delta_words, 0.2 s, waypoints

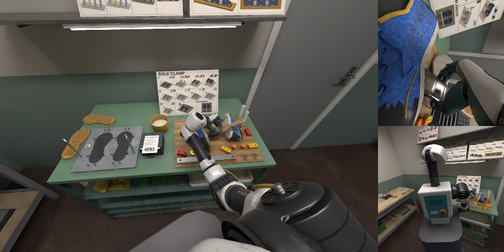R 173 582 546, 72 69 -10, 14 0 99, 45, tips 16 16 124, 24 76 125, 7 76 126, -10 43 56, -22 41 51. Base. Head -30 45. Camera 670, 0 71 70, 100 0 0

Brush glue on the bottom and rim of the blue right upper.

R near 20 ccw 1 close 14t502531492i498485497m499485495r500500500l500500500 B500500500 E501500
